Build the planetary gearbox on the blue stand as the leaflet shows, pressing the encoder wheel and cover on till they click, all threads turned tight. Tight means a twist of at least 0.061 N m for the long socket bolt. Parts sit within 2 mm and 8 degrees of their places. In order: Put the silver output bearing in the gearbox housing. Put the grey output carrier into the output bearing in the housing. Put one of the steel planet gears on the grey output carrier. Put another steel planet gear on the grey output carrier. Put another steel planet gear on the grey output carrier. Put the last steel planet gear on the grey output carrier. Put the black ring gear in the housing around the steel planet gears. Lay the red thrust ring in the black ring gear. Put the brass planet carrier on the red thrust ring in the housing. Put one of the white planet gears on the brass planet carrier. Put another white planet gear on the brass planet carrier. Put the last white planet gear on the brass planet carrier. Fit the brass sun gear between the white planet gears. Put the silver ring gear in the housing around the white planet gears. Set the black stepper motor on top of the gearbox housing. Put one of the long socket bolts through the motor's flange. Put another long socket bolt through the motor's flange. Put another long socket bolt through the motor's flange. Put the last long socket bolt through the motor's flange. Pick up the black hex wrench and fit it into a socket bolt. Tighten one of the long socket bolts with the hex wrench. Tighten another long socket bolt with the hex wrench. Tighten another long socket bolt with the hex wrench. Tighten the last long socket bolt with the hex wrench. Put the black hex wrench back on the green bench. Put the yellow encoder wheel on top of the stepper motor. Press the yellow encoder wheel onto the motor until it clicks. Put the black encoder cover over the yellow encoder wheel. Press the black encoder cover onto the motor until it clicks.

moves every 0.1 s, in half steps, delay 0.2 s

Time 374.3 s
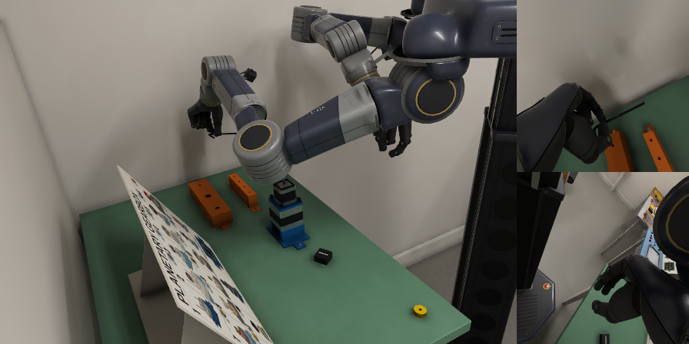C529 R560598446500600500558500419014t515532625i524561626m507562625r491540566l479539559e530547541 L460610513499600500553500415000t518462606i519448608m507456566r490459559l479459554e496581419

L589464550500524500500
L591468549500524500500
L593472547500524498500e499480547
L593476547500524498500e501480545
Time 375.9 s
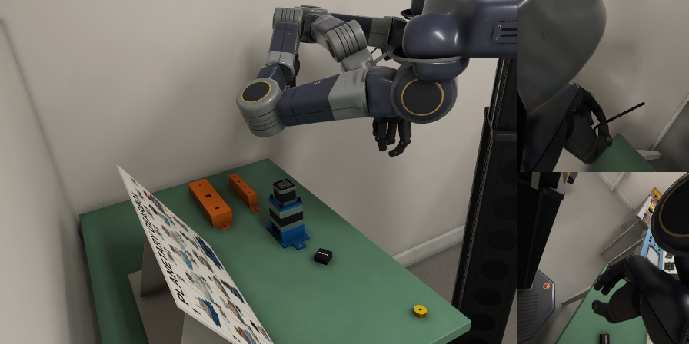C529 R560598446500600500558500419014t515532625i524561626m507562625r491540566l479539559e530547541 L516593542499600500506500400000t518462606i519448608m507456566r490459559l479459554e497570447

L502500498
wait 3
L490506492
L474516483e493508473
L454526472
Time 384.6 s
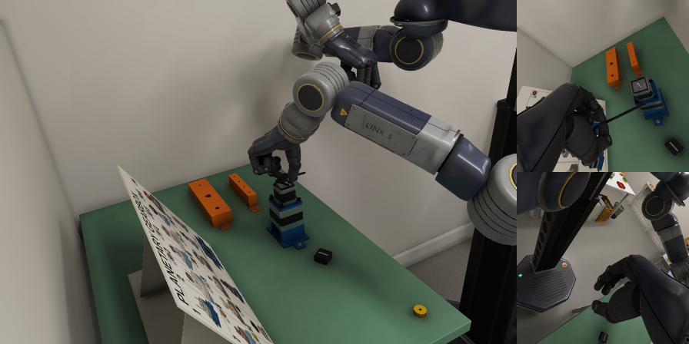C529 R549577474500600500588500452014t515532625i524561626m507562625r491540566l479539559e531560550 L502601424500600499572500431000t518462606i519448608m507456566r490458559l479459554e577577360

R500500508e508492509 B498500508
R501500506502502500500e505492507 B498500506
R503498504e500500502 B499500505
R501498504500502500500 B499501504
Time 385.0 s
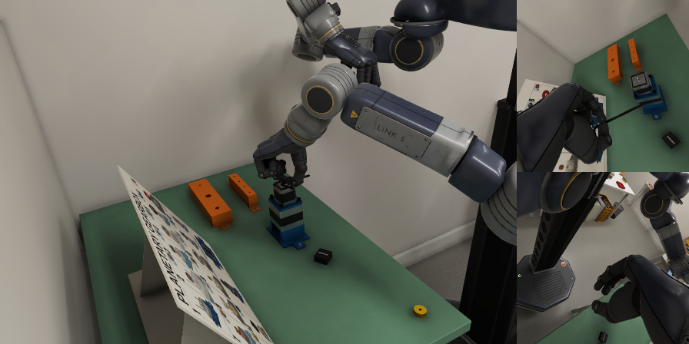C529 R549577474500600499588500452014t515532625i524561626m507562625r491540566l479539559e531560550 L504601420500600499574500433000t518462606i519448608m507456566r490458559l479459554e581577359

B499500503
hold
R504500501 B500500501
hold
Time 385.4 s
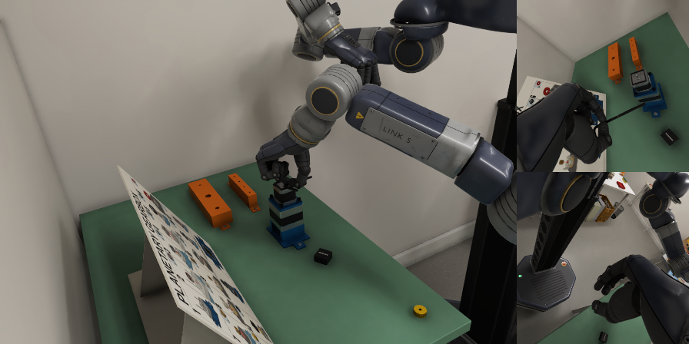C529 R549577474500600500588500452014t515532625i524561626m507562625r491540566l479539559e531561550 L505601419500600499575500434000t518462606i519448608m507456566r490458559l479459554e582577359

hold
R500500500 L504498499
R486502503500504500500 L505496507495500505500
R469506508500510500500e510504510 L507492517488500511500e500484500
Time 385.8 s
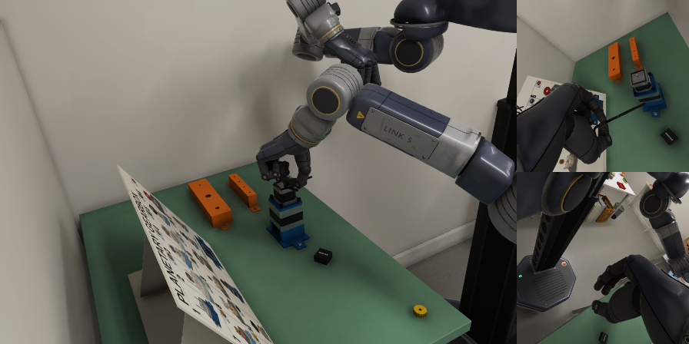C529 R549577474500600500588500452014t515532625i524561626m507562625r491540566l479539559e531561550 L505601419500600499575500434000t518462606i519448608m507456566r490458559l479459554e583577359

R444512515500518500500e515504515 L511494522479500516500
R420518520500522502500e516508517 L513500526474498521500
R405522523500526502500e518492521 L514504528474498523500
R398522522500528502500e516482517 L512500528474500523500
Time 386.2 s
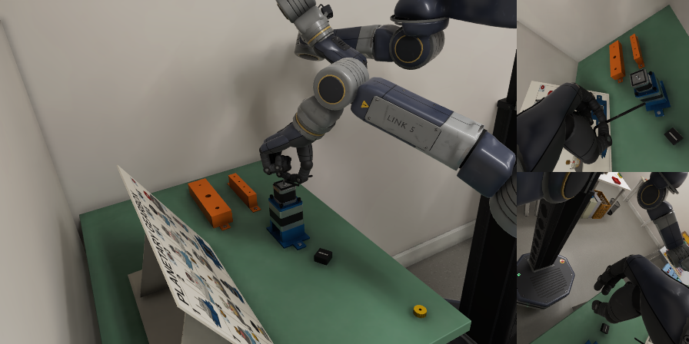C529 R542579475501600500584499446014t515532625i524561626m507562625r491540566l479539559e534561552 L506600421493599490575499434000t518462606i519448608m507456566r490458559l479459554e582574359

R399522524500528502500e505492505 L512502528474500521500
R399520524500528502500e495502495 L514502530472498522500
R397520524500528502500e492504489 L514504528472498524500
R396520522500530502500e487500486 L512502528474500523500
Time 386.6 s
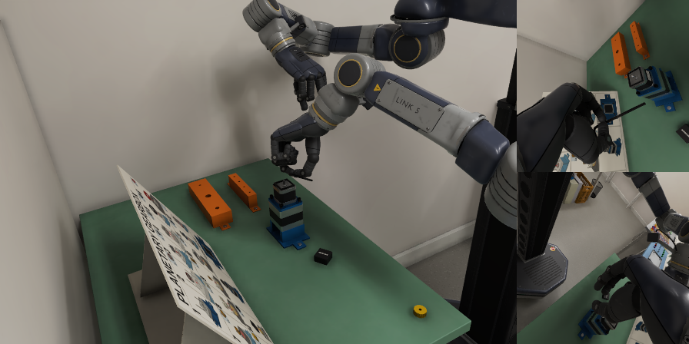C529 R520584481501600500571499430014t515532625i524561626m507562625r491540566l479539559e536560555 L508600427476593471576499435000t518462606i519448608m507456566r490458559l479459554e580571360

R398522522500530502500e484498483 L514504528474500521500
R400522522500528502500e477500474 L514506528472498522500
R404518519500526502500e474492471 L512502528472498524500
R414518517500524502500 L514506528474500523500
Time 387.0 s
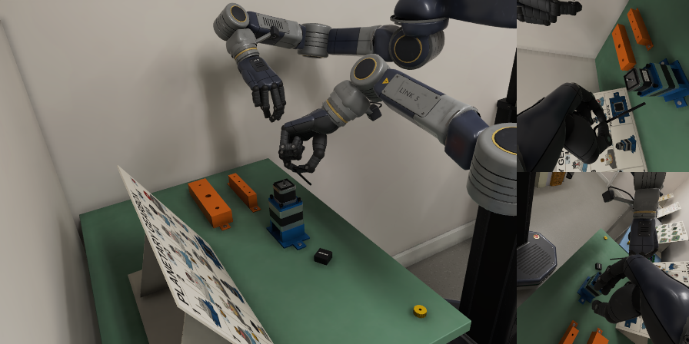C529 R497589486501600500554499416014t515532625i524561626m507562625r491540566l479539559e534561553 L509601432462580453577499436000t518462606i519448608m507456566r490458559l479459554e575568366

R435512513501518504500 L514504528474500521500
R460504506501512504500 L512502528472498522500
R484500501 L512506528472498524500
L513506526472498524500e479496559
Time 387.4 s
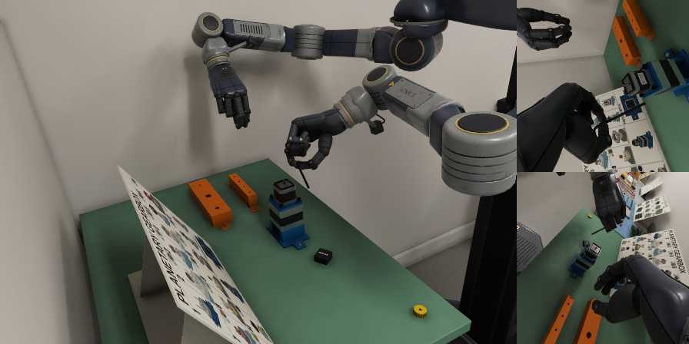C529 R478593491501600500539500408014t515532625i524561626m507562625r491540566l479539559e529560547 L511601438450561438577499437000t518462606i519448608m507456566r490458559l479459554e569566376

L511506524472498522500e481494561
L511508524474500521500e485498558
L510514518481500516500
L506514511490500510500
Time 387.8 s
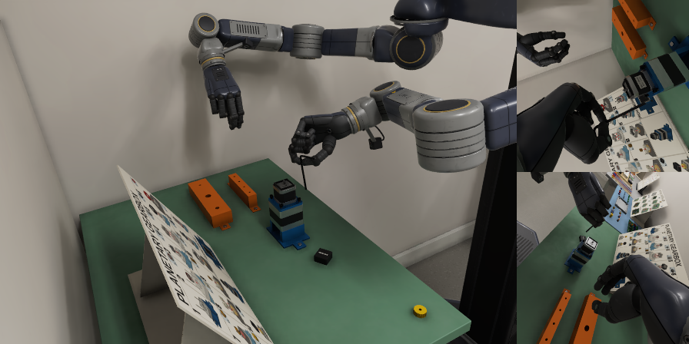C529 R475594491500600500537500407014t515532625i524561626m507562625r491540566l479539559e529560546 L512602444443537427579499438000t518462606i519448608m507456566r490458559l479459554e564565389

L505508503495500505500
L504502501
hold
L502500500
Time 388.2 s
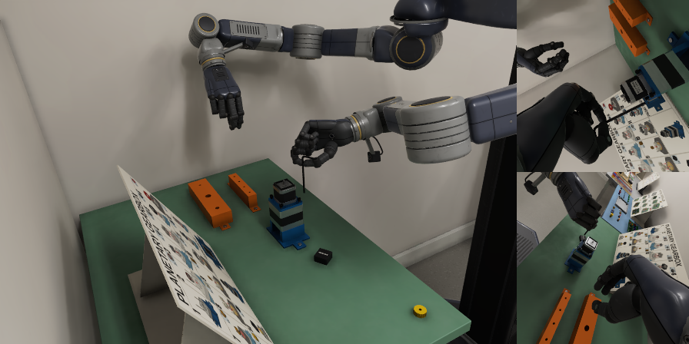C529 R475594491500600500537500407014t515532625i524561626m507562625r491540566l479539559e529560546 L513604446440524424579500438000t518462606i519448608m507456566r490458559l479459554e563566395

hold
hold
L504498497
R504496497 L503498495
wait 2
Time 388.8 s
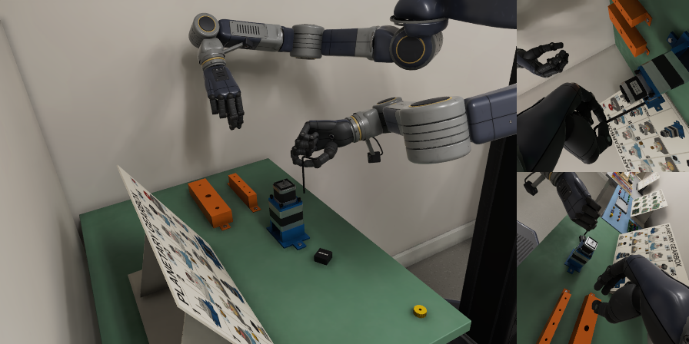C529 R475594491500600500537500407014t515532625i524561626m507562625r491540566l479539559e529560546 L513604447440524424579500438000t518462606i519448608m507456566r490458559l479459554e563567396

hold
L496504503500494500500
L491510504500488500500
L489514504498488500500
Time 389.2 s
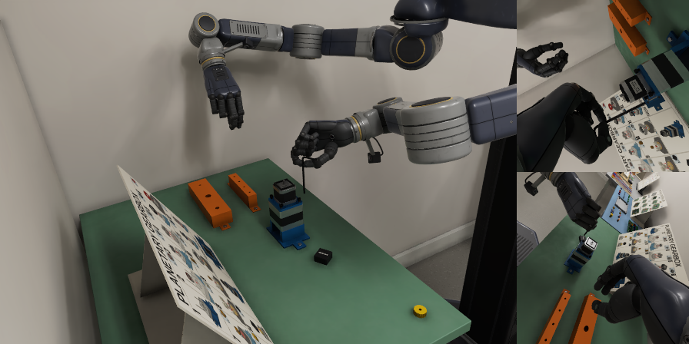C529 R475593491500600500537500407014t515532625i524561626m507562625r491540566l479539559e529560546 L513604446440524423579500439000t518462606i519448608m507456566r490458559l479459554e563567395

L491512504498488502500
L496506503
hold
hold
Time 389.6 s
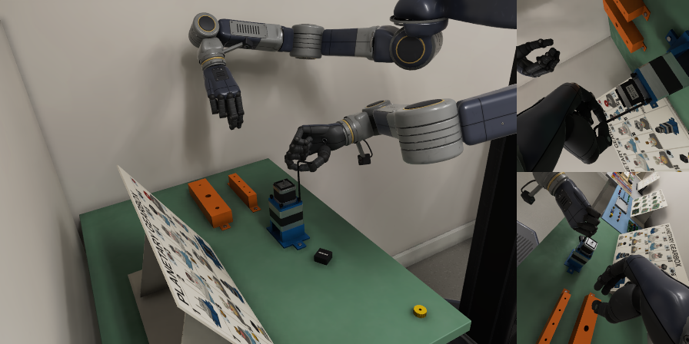C529 R475593491500600500537500407014t515532625i524561626m507562625r491540566l479539559e529560546 L511607447448523418584500446000t518462606i519448608m507456566r490458559l479459554e562569401

hold
hold
L502500500
L502502500
L504504499
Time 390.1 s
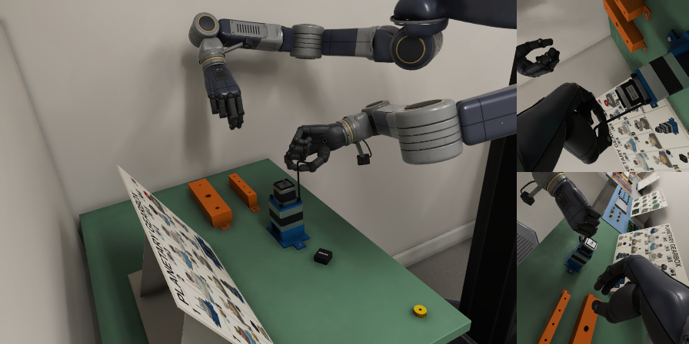C529 R475593491500600500537500407014t515532625i524561626m507562625r491540566l479539559e529560546 L511607447447523418584500446000t518462606i519448608m507456566r490458559l479459554e562570401

L504504499
hold
hold
hold
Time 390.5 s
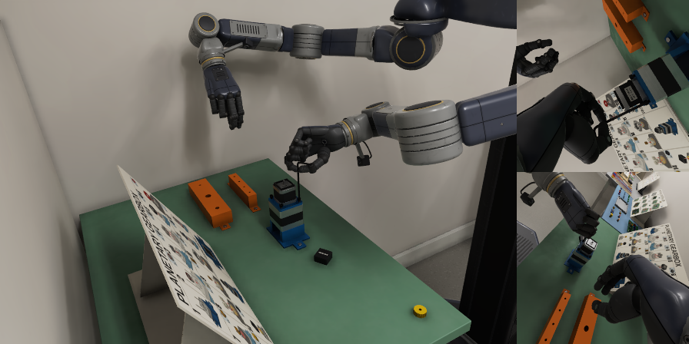C529 R475593491500600500537500407014t515532625i524561626m507562625r491540566l479539559e529560546 L511608447447523418584500446000t518462606i519448608m507456566r490458559l479459554e562570401

L502500498500492500500
L502500498500488500500
L504500499500506500500
L504500499500522500500
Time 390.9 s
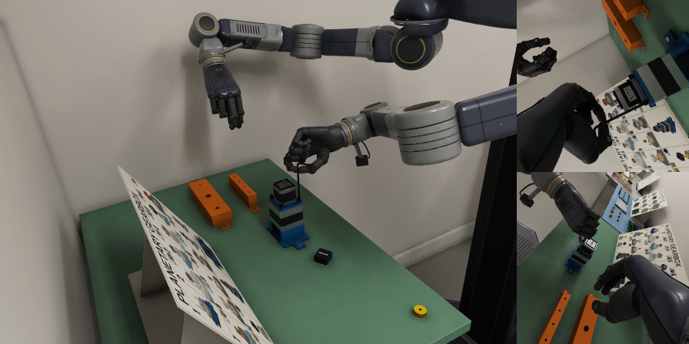C529 R475593491500600500537500407014t515532625i524561626m507562625r491540566l479539559e529560546 L511608447450523416586500449000t518462606i519448608m507456566r490458559l479459554e562571402

L504502497500512500500
L504502497502494500500
hold
L502500502500496500500t501497500
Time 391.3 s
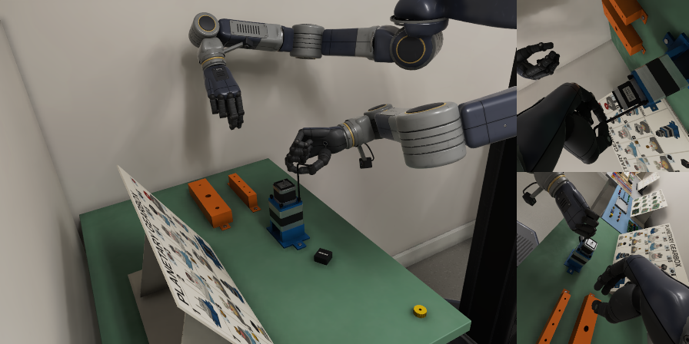C529 R475593491500600500537500407014t515532625i524561626m507562625r491540566l479539559e529560546 L510609447445523420582500443000t517462606i519448608m507456566r490458559l479459554e563570399

hold
hold
Lt501498499i500503498
Lt500500499i500501499
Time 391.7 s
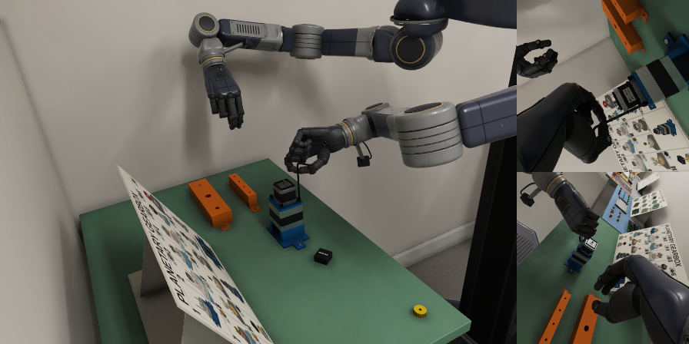C529 R475593491500600500537500407014t515532625i524561626m507562625r491540566l479539559e529560546 L511609447447523418584500446000t517462607i519448608m507456566r490458559l479459554e563571401

Lt500501500i500499500
Lt500502500i500498500
Lt500504500i500496500
Lt500507500i499491500m500500502r500500501l500500501
Lt500505501i499491500m500501504r500501504l500502503
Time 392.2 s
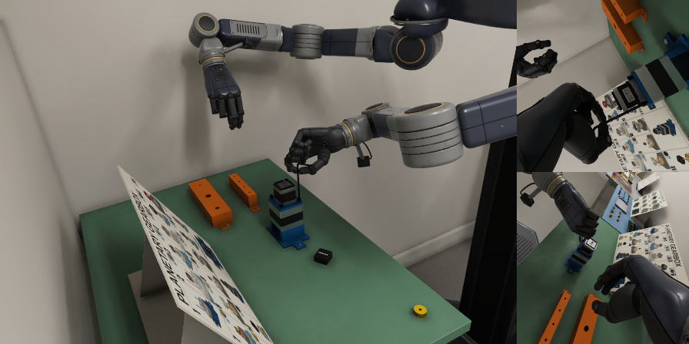C529 R475593491500600500537500407014t515532625i524561626m507562625r491540566l479539559e529560546 L511609447447524418584500446000t517463606i519447608m507456566r490458559l479459554e563571401

Lt500502500m500501505r500501505
Lm500501505r500501505l501502503
Lr500500502l500500502
Lm500500502r500500502l500500502
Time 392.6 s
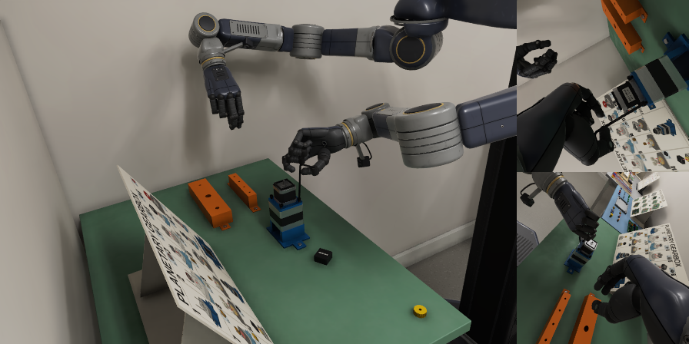C529 R475593491500600500537500407014t515532625i524561626m507562625r491540566l479539559e529560546 L511609447447524418584500446007t517469607i518438608m507457570r490459562l479461557e563571401

L507496505e498490509
L510494510e498492511
L514494518m500500501
L516494519
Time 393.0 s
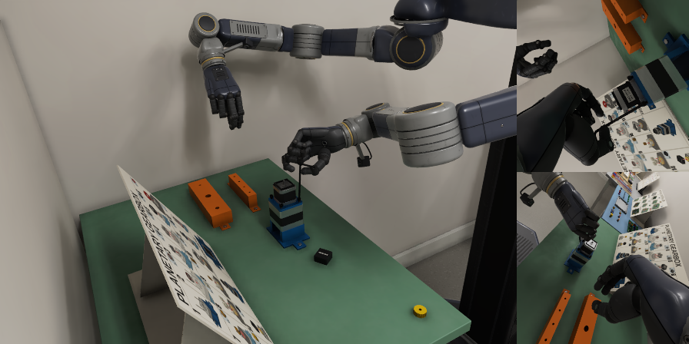C529 R475593491500600500537500407014t515532625i524561626m507562625r491540566l479539559e529560546 L511609447447523418584500446006t517468606i518437608m507457573r490460565l478461559e562570402

L516494517
L513494512
L507496505
hold
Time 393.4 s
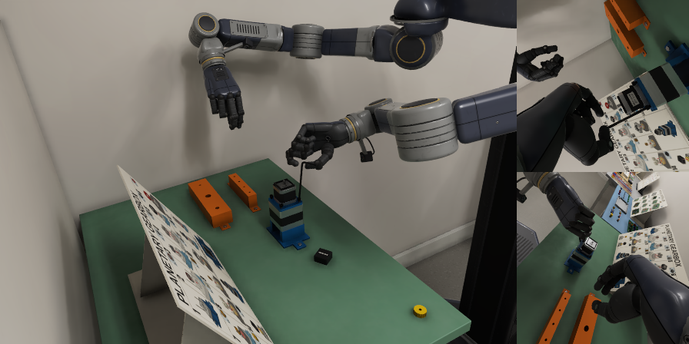C529 R475593491500600500537500407014t515532625i524561626m507562625r491540566l479539559e529560546 L513608452447524418584500446006t517468606i518437608m507457574r490460566l479461559e562570405

hold
R504494499 L502496500
R504482499e497484496 L502484500e500482502
R504466499e497468496 L504466499e500464502
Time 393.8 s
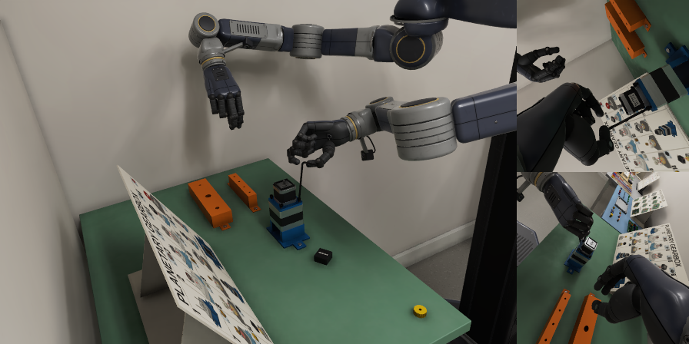C529 R475593491500600500537500407014t515532625i524561626m507562625r491540566l479539559e529560546 L514607452447523418584500446006t517468606i518437608m507457574r490460566l479461559e562570406

R504454499e497454496 L504452499e500452500
R504446499e497450496 L504446499e500452500
R504440499e497448494 L504442499e500450498
R504446497e497452494 L504448497e500452498
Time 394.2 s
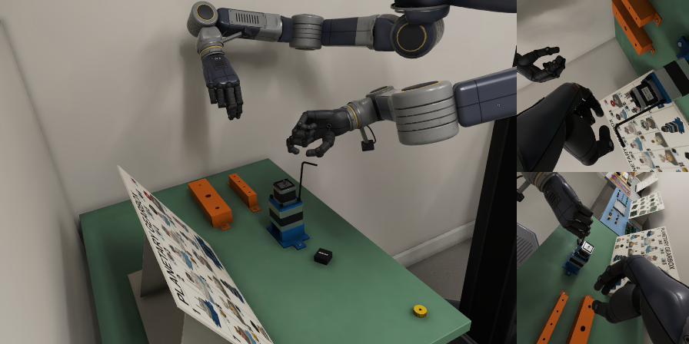C529 R475585491500600500537500407014t515532625i524561626m507562625r491540566l479539559e529553546 L514599452447523418584500446006t517468606i518437608m507457574r490460566l479461559e562564406

R504454497e497454496 L502454498e500454500
R504466499e497460496 L502464500e500460502
R504480499e498476498 L502480500e501476504
hold
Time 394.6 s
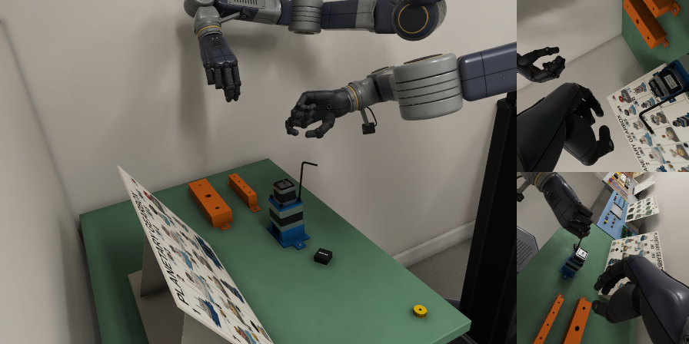C529 R475574491500600500537500407014t515532625i524561626m507562625r491540566l479539559e529542546 L514588452447524418584500446006t517468606i518437608m507457574r490460566l479461559e562553406

R502498500
hold
hold
R506498497500502500500t500502500i500498500m500499500 L506498497500502498500
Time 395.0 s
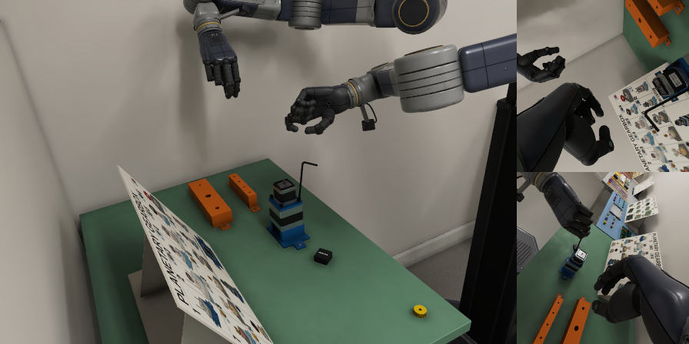C529 R475573491500600500537500407014t515532625i524561626m507562625r491540566l479539559e529540546 L514587452447524418584500446006t517468606i518437608m507457574r490460566l479461559e562550406

R514502489500506500500m500498500 L507504482506508489500
R524508479500512500500 L506510466514514479500
R536516464500522500500 L508516447520522468500
R548522454500528500500e526524529 L510518435522528459500
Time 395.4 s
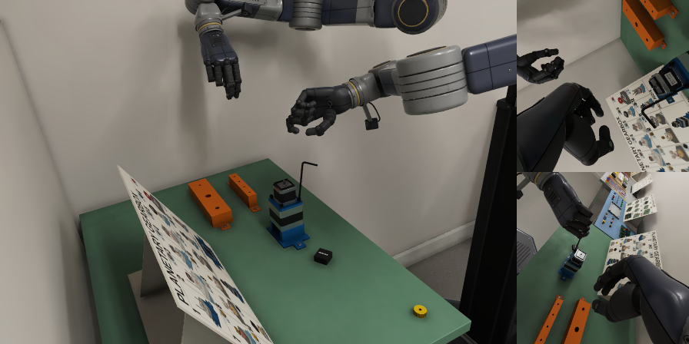C529 R477574490500600500534500406011t515533625i524559626m507560625r491540566l479539559e529540547 L514588450446529421582497442006t517468606i518437608m507457574r490460566l479461559e562550403

R553524449500532500500e531518533 L509520431524530455500
R555524448500534500500 L509522431526530454500
R555526448500534500500 L509522433526530454500e576488377
R555526448500534500500 L507522433526530454500e577476395
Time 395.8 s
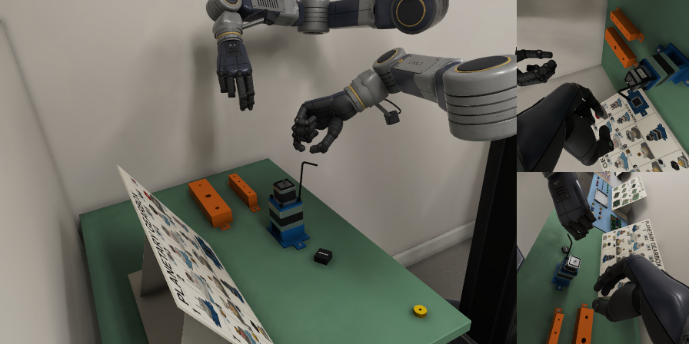C529 R486579479500600501513501401010t515534625i524559626m507560625r491540566l479539559e535544553 L516594437445558440565485426006t517468606i518437608m507457574r490460566l479461559e569548376

R555526446498534500500 L505522432526530454500e574484418
R555526446498534500500 L503522430526530456500e568518440
R555526446500532500500 L501524431528530456500e552540463
R555526448500534500500 L501526433528530454500e531544484
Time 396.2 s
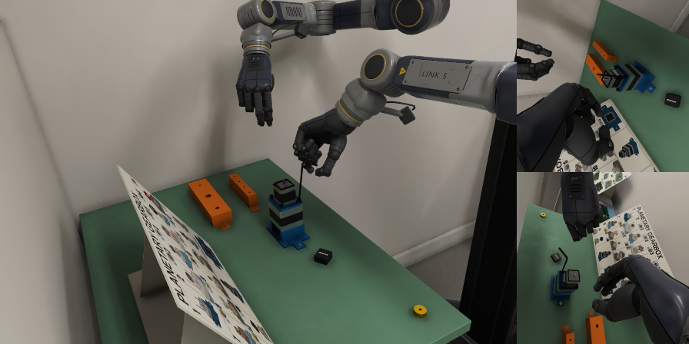C529 R498585468500600500487500401010t515534625i524559626m507560625r491540566l479539559e539547558 L517600424458584464541482410006t517468606i518437608m507457574r490460566l479461559e585545353

R555526446500534500500 L501526433526530454500
R555526448500534500500 L504526436526530456500
R553526449498532500500 L504522450521526463500
R550524453498530500500 L503516465515518473500
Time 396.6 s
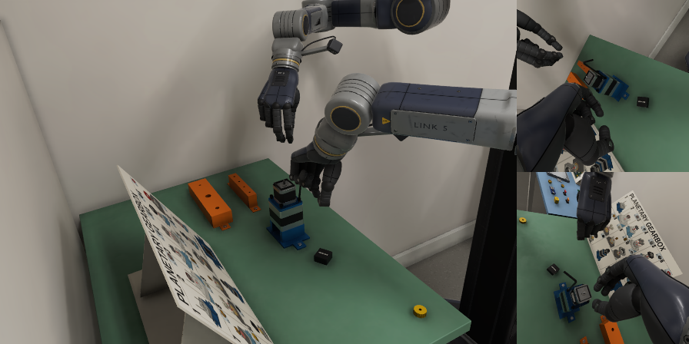C529 R509591457500600501463501407010t515534625i524559626m507560625r491540566l479539559e538544557 L518606410484598489515491401006t517468606i518437608m507457574r490460566l479461559e593553349

R540516464498524500500 L503508483507510486500
R526510477500516500500 L503502495
R514504489500508500500
R507500496500504500500
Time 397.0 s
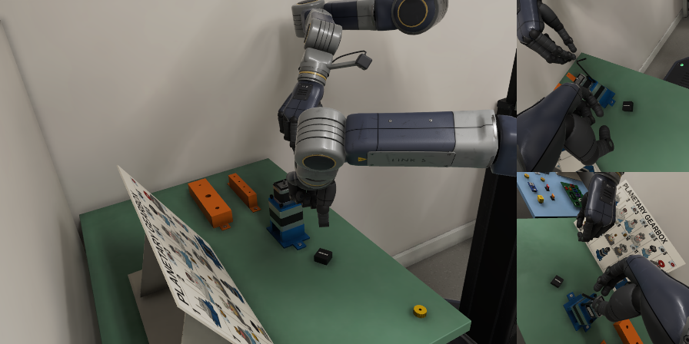C529 R518596448500600500446500416010t515534625i524559626m507560625r491540566l479539559e532545549 L519610404500600500503500400006t517468606i518437608m507457574r490460566l479461559e589557353

hold
hold
hold
hold
R500500502
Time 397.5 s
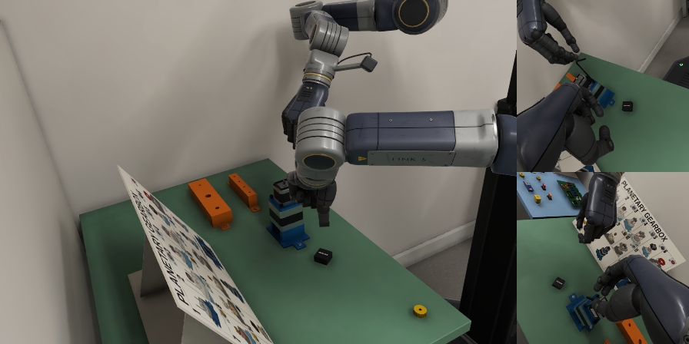C529 R519597447500600500443500418010t515534625i524559626m507560625r491540566l479539559e530546547 L519610404500600500503500400006t517468606i518437608m507457574r490460566l479461559e589557353

hold
hold
hold
R502514500e500504498
R502528500e500510500
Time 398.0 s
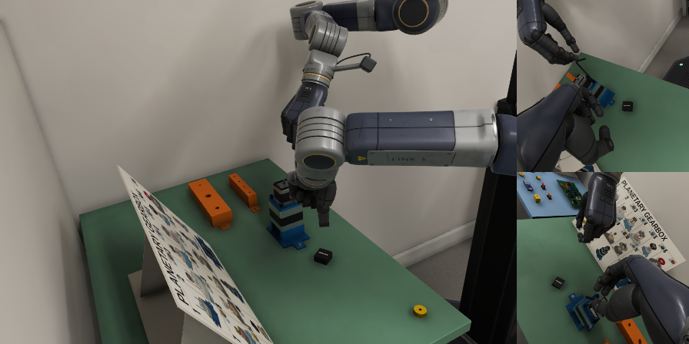C529 R519597447500600500443500418010t515534625i524559626m507560625r491540566l479539559e530546547 L519610404500600500503500400006t517468606i518437608m507457574r490460566l479461559e589557353

R504528499
R504522499500506500500
R501512496500530500500
R500504490500558500500
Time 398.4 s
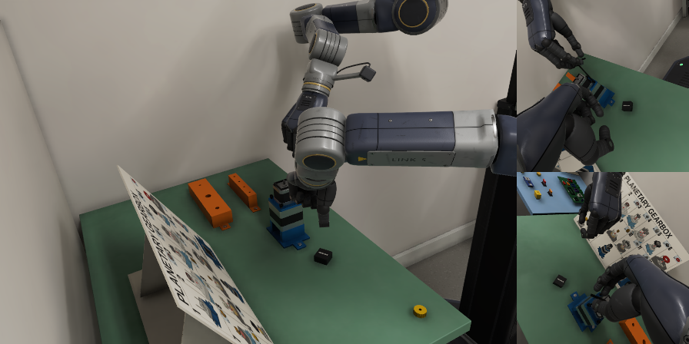C529 R519602447500600500443500418010t515534625i524559626m507560625r491540566l479539559e530548547 L519610404500600500503500400006t517468606i518437608m507457574r490460566l479461559e589557353

R494498481500584502500
R487498474500604502500e445536368
R481498475500614502500e453530352
R478498480502614502500e462502359
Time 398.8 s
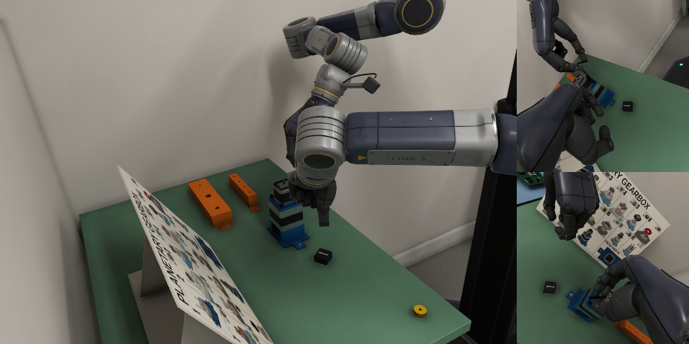C529 R518603444501600500411500454011t515534625i524559626m507560625r491540566l479539559e525555537 L519609404500600500503500400006t517468606i518437608m507457574r490460566l479461559e589557353

R482498489502596500500t501501499m500499500e472468389
R485496495500570502500e479444427
R492494500500514502500e486426478
R500490500500456500500e494436534
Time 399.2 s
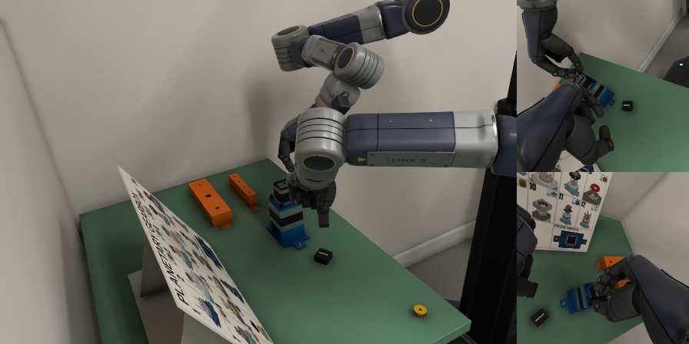C529 R513603440501600500404501528010t515534625i524559626m507560626r491540566l479539559e517555509 L519610403500600500503500400006t517468606i518437608m507457574r490460566l479461559e589557353

R505484503502414500500e506462582
R505480503500392500500e521478616
R507484503500388500500e531476626
R507490503500392500500e538474613
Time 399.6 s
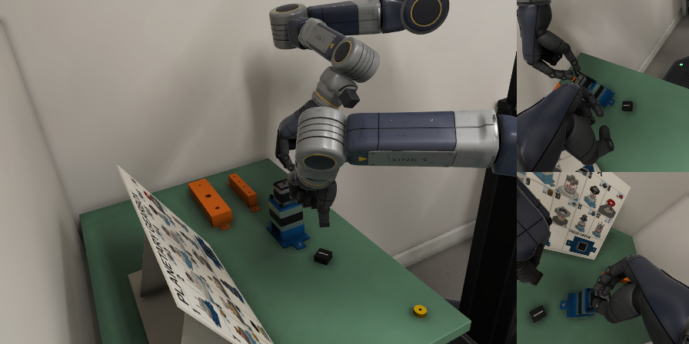C529 R513601440500600501400500490009t515535624i524559626m507559626r491540566l479539559e516543514 L519610404499600500503500400006t517468606i518437608m507457574r490460566l479461559e589557353

R505494503498404500500e538480588
R504494501498420500500
R504498501498428498500e521452537
R502498502498432498500e514440518
